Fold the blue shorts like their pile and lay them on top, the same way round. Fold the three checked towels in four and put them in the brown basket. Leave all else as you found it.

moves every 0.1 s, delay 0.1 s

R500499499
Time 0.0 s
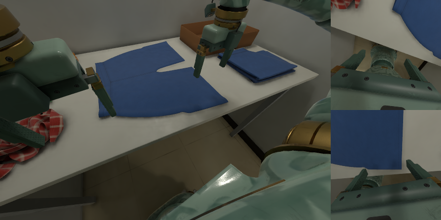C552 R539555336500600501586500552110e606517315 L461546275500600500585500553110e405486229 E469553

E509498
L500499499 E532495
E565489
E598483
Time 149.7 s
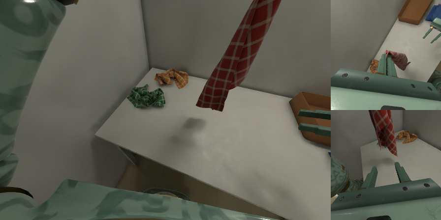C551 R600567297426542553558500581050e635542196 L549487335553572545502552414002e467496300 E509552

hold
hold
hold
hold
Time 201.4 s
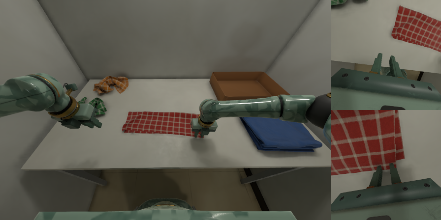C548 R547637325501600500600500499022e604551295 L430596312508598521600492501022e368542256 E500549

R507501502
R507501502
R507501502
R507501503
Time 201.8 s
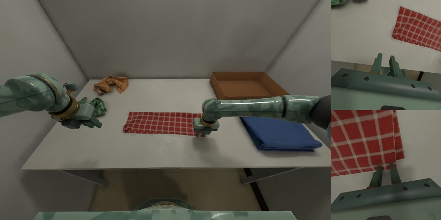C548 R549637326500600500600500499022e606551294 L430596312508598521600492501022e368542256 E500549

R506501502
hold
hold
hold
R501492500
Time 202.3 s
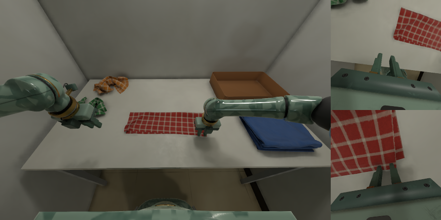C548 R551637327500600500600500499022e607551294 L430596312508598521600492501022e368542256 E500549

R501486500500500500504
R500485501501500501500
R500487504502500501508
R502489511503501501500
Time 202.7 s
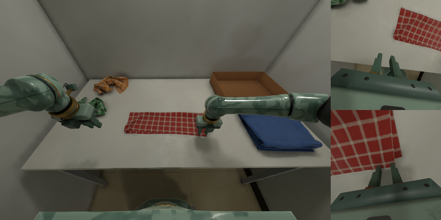C548 R551633327500600501600500499026e608549293 L430596312508598521600492501022e368542256 E500549

R503492518503501501507
R504494524503501501500
R503496527503501501504
R503497527503500500500
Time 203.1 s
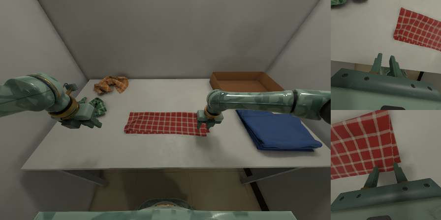C548 R552629334498600505600502498041e608547293 L430596312508598521600492501022e368542256 E500549

R503499525503500500500
R503499516
R501499505
hold
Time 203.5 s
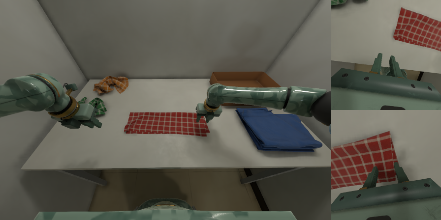C548 R553629344498600508600502497045e605548295 L430596312508598521600492501022e368542256 E500549

hold
R499500487500500500497
R499501474499500500495
R500503471498499499500
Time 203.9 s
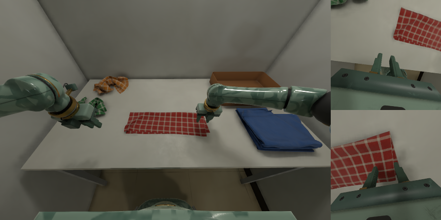C548 R553629342498600508600502497043e606548294 L430596312508598521600492501022e368542256 E500549

R499504474498499499497
R499506478498500499500
R500508481497500499500
R500512484
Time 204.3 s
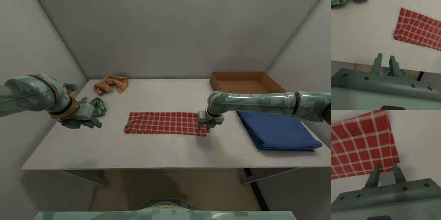C548 R553631331499600506600501498037e609548292 L430596312508598521600492501022e368542256 E500549

R500515488
R500511493
R500504497
hold
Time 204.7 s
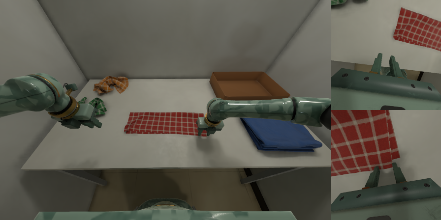C548 R553636327500600504600500498037e610551291 L430596312508598521600492501022e368542256 E500549

hold
R500500500
hold
R500501500
R500502500
R500502500
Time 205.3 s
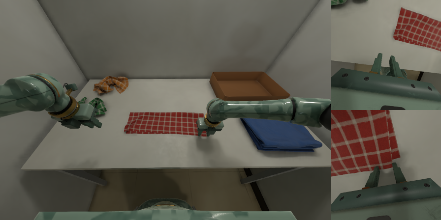C548 R553636326500600504600500498037e610551291 L430596312508598521600492501022e368542256 E500549

R500502500
R500502500
R500502499
R500502499500500500493
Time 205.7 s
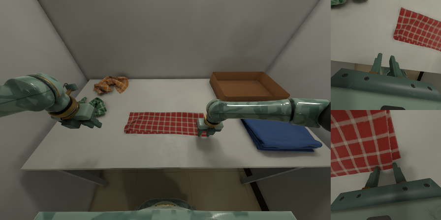C548 R553637327500600504600500498037e609552291 L430596312508598521600492501022e368542256 E500549

R499502500
R497502500500500500490
R496502500
R497502499500500500493
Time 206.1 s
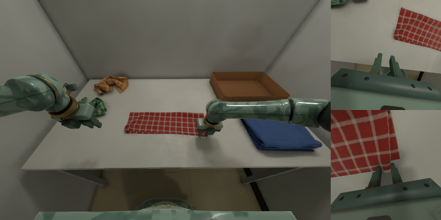C548 R553638327500600504600500498026e609552292 L430596312508598521600492501022e368542256 E500549

R497502499
R497501499500500500493
R497502500
R497502500500500500496
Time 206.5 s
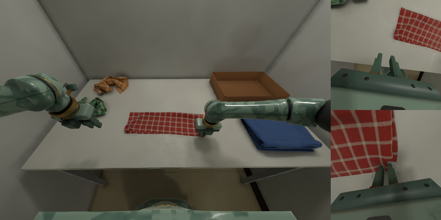C548 R551637327500600504600500498012e608552293 L430596312508598521600492501022e368542256 E500549

R497501499
R497501499500499501495
R497502500
R497502500500500500500
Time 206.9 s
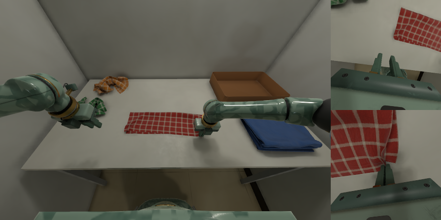C548 R550637327500600504600500499002e607552293 L430596312508598521600492501022e368542256 E500549

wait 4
R500501500
hold
hold
R500495503
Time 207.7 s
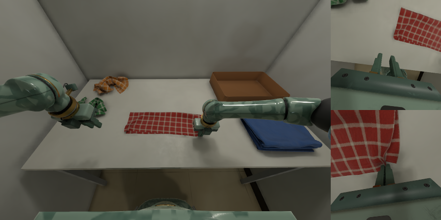C548 R549637327500600504600500499002e607552293 L430596312508598521600492501022e368542256 E500549

R499490506
R499486509499500500500
R499484510
R500481512
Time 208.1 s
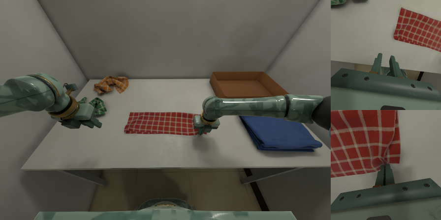C548 R549634329500600504600500499002e606550294 L430596312508598521600492501022e368542256 E500549

R500479514
R500479514
R501479514500500499500
R502481514
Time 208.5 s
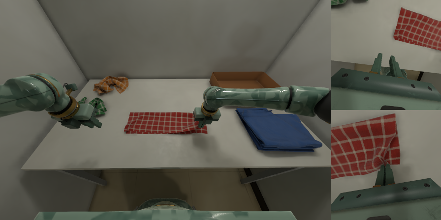C548 R548626335499600503600501499002e605546295 L430596312508598521600492501022e368542256 E500549

R502483513
R502486512
R502488510
R502493506
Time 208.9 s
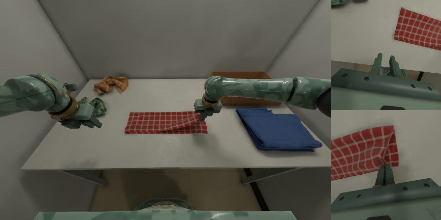C548 R549618340500600503600500499002e604542297 L430596312508598521600492501022e368542256 E500549

hold
hold
hold
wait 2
R500504496
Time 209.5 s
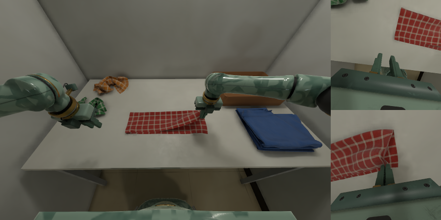C548 R550617342500600503600500499002e604542297 L430596312508598521600492501022e368542256 E500549

R500509493
R500512491
R500514490
R500516489
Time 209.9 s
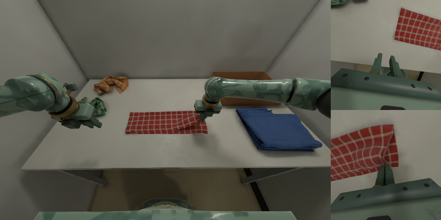C548 R549621339500600503600500499002e604543296 L430596312508598521600492501022e368542256 E500549

R501517488
R501518487
R500518488
R500517489
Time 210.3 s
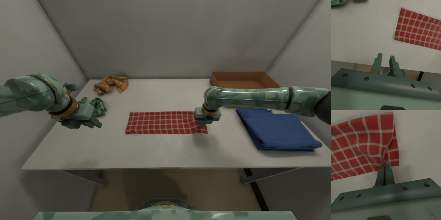C548 R550628334500600503600500499002e605547295 L430596312508598521600492501022e368542256 E500549

R500516490
R501514491
R501511493
R500506496
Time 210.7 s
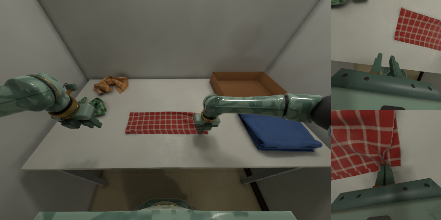C548 R550635330500600503600500498002e606551294 L430596312508598521600492501022e368542256 E500549

hold
hold
hold
R500499500500500501518
hold
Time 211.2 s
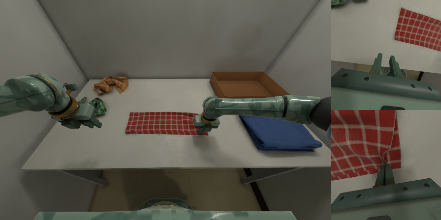C548 R550636330500600503600500499002e606552294 L430596312508598521600492501022e368542256 E500549

hold
R500500499
R505500499
R513500499
R518499500
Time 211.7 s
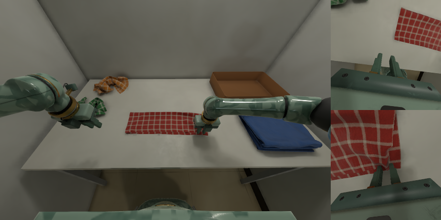C548 R551636330500600503600500499020e607552293 L430596312508598521600492501022e368542256 E500549

R518498501
R513494502
R507487504
R502481508
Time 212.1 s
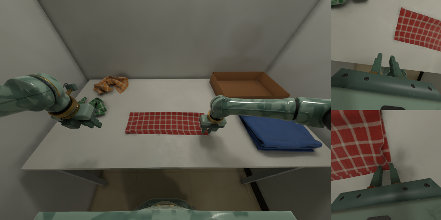C548 R558635330499600503600501499020e611551290 L429596312508598521600492501022e368542256 E500549

R500479512500499500500
R498484517501499500510
R496493518502498501500
R494499519503497501515
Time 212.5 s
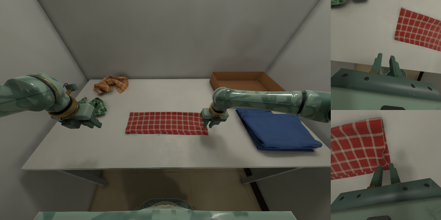C548 R558628335499600504600501499022e611547291 L429596312508598521600492501022e368542256 E500549

R494501520503498501500
R494502520502498501505
R494503519502498501500
R495502514
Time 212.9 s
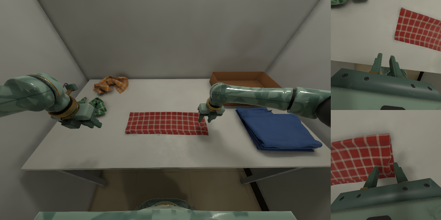C548 R555628344497600507600502503042e607549294 L430596312508598521600492501022e368542256 E500549

R497500507
R499500501501500500500
hold
hold
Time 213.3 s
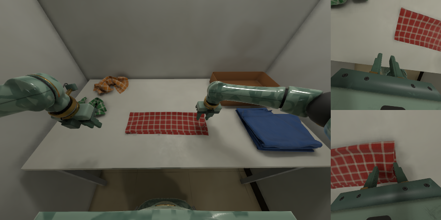C548 R554628348497600508600503504042e604550295 L430596312508598521600492501022e368542256 E500549

R502506500500501500500
R504513500500503500500e499503500
R505517499500504500500
R505516499501503499500
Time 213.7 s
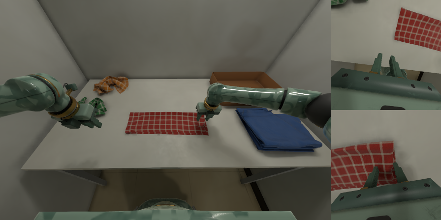C548 R554631348497600508600503502042e604551295 L430596312508598521600492501022e368542256 E500549

R503510499
R501503500500501500500
hold
hold
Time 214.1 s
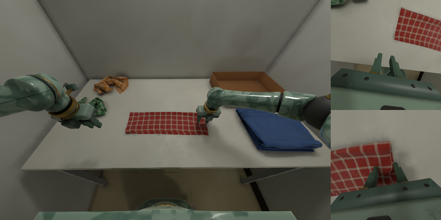C548 R556636348498600509600502499042e604553295 L430596312508598521600492501022e368542256 E500549

hold
R500500499
R500501500
R500502500
R500503500
R500503500
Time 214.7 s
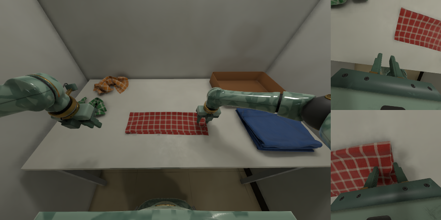C548 R556636348498600509600502499042e603553295 L430596312508598521600492501022e368542256 E500549

R500502500
R500502500500500500497
R500502500500500500504
R499502499
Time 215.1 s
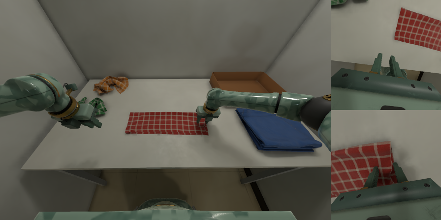C548 R556637348498600509600502499042e603554296 L430596312508598521600492501022e368542256 E500549

R497502499501500500490
R496502500500500501490
R496502500500500501491
R497502499
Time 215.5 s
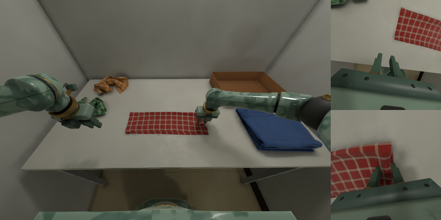C548 R555637348498600509600502499030e602554296 L430596312508598521600492501022e368542256 E500549

R497502499500499500494
R497502499
R497502499500500500495
R496502499
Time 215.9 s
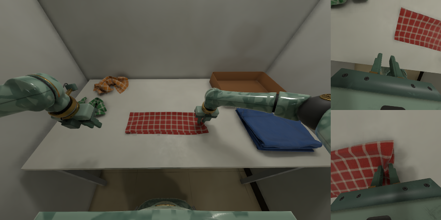C548 R554637348498600509600502499017e602554296 L430596312508598521600492501022e368542256 E500549

R496502499500500501496
R496502499
R497502499500500500495
R496502500
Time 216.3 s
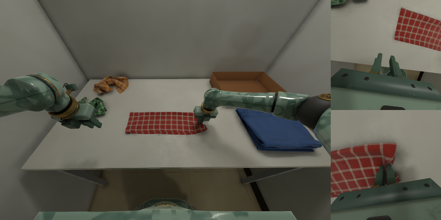C548 R553637348498600509600502499007e601554297 L430596312508598521600492501022e368542256 E500549

hold
R498502499
hold
R499503499
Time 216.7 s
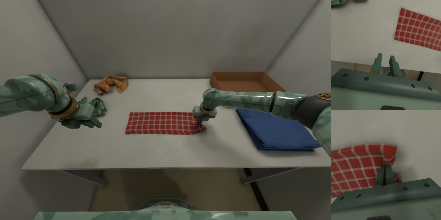C548 R551637348498600510600502499003e600554297 L430596312508598521600492501022e368542256 E500549

hold
R499502499
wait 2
R500502499
hold
R499499500
R495495499
R489491499
R485486499
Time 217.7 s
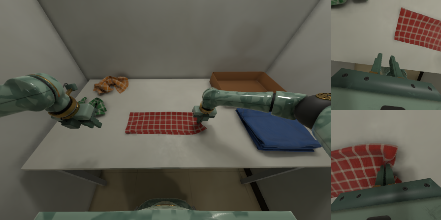C548 R550636348498600509600502499003e600554297 L430596312508598521600492501022e368542256 E500549

R483482499499500500500
R481479500
R480478499
R480478499
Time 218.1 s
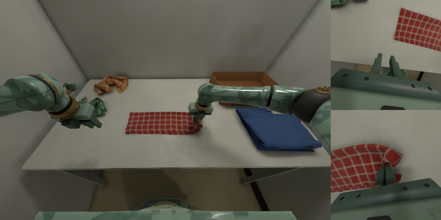C548 R543629348498600509600502499003e597550300 L430596312508598521600492501022e368542256 E500549

R482481499
R484483500
R487486500
R493492500499501500500
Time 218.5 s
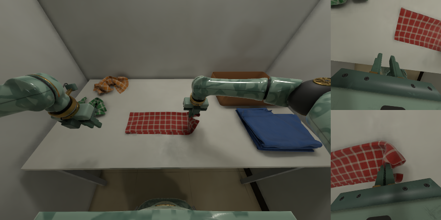C548 R535621347498600509600502499003e593546302 L430596312508598521600492501022e368542256 E500549

hold
R500500499500500500500
hold
hold
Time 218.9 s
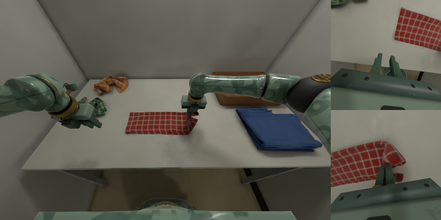C548 R533619347498600508600502499003e591545303 L430596312508598521600492501022e368542256 E500549

hold
hold
R510500500
R521501500
R527503499501499500500
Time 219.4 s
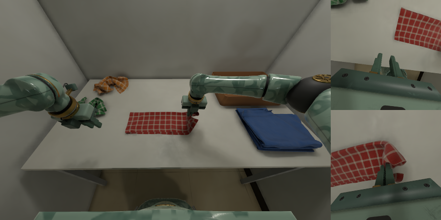C548 R535619347498600508600502499003e593545302 L430596312508598521600492501022e368542256 E500549

R529504499
R533504500501499499500
R536505500
R539506500501498499500
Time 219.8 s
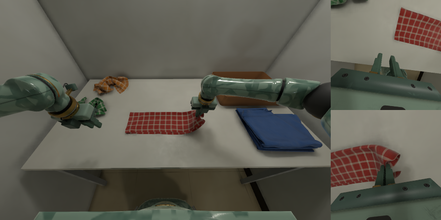C548 R548621348498600509600502500003e601546298 L430596312508598521600492501022e368542256 E500549

R541506501501498499500
R540506500
R537506500500500499500
R534506500
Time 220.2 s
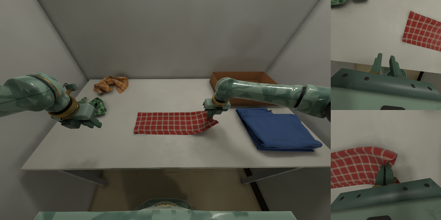C548 R564624348499599510600501502003e611547291 L429596312508598521600492501022e368542256 E500549

R531506500
R527506500e510500490
R523505500e507499493
R513503500
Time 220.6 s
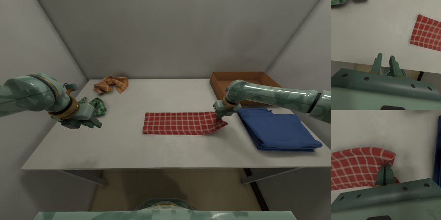C548 R578626348499599510600500502003e616548286 L429596312508598521600492501022e368542256 E500549

R504501500
hold
hold
hold
R492494499
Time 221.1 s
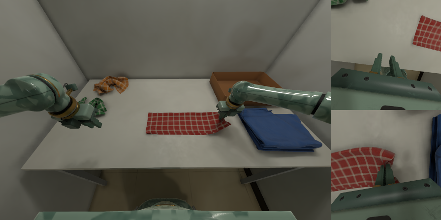C548 R581627348500599510600500502003e617548285 L430596312508598521600492501022e368542256 E500549

R484489499
R478486500
R476486499500499500500
R475483499
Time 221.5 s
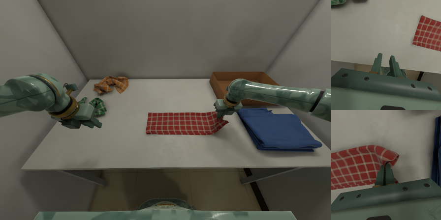C548 R576624348500599510600500502003e616547287 L430596312508598521600492501022e368542256 E500549

R474481499
R472479500
R469478499
R469476499501500499500
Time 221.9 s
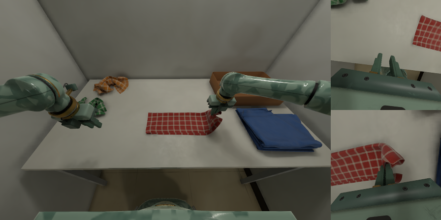C548 R564616348500599511600500503003e612543291 L429596312508598521600492501022e368542256 E500549

R469475499501500498500
R470474499501500497500
R471475499501500496500
R474476499501500496500
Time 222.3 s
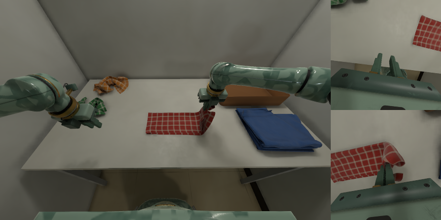C548 R551606348502599512600497502003e604537296 L430596312508598521600492501022e368542256 E500549

R476477499501501497500
R479479499501501498500
R481480499501500498500
R483481500501500498500
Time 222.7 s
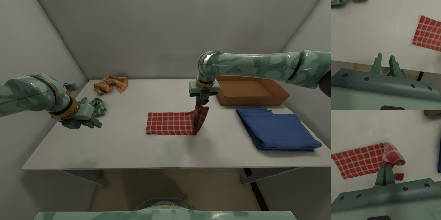C548 R541596347507599514600493501003e596530301 L430596312508598521600492501022e368542256 E500549

R485484500500500498500
R491490499500500498500
hold
hold
